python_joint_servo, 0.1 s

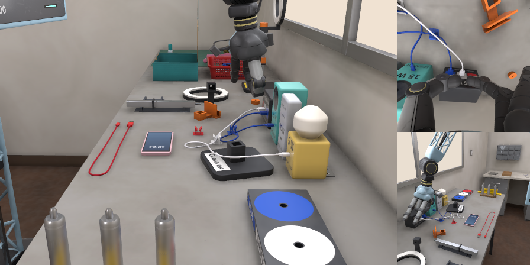R joints 4 52 29 108 -58 22 -39, 704 222 86, 17 10 -98, -28 96 5, 9, tips 0 -17 158, 30 125 157, 0 15 160, -30 124 158. Torso joints 614. Camera 722 -830 351, -15 93 -34, 99 16 1
arm.servo_j([0.072, 0.905, 0.500, 1.885, -1.012, 0.389, -0.686])
arm.gripper.move(0.009)
arm.move_thumb(0.000, -0.017, 0.158)
arm.move_index(0.030, 0.125, 0.157)
arm.move_middle(0.000, 0.015, 0.160)
arm.move_ring(-0.030, 0.124, 0.158)
torso.move(0.614)

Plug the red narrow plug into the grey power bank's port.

arm.servo_j([0.067, 0.910, 0.492, 1.883, -1.011, 0.383, -0.687])
arm.move_thumb(0.000, -0.017, 0.157)
arm.move_index(0.030, 0.124, 0.157)
arm.move_ring(-0.030, 0.125, 0.157)
torso.move(0.638)
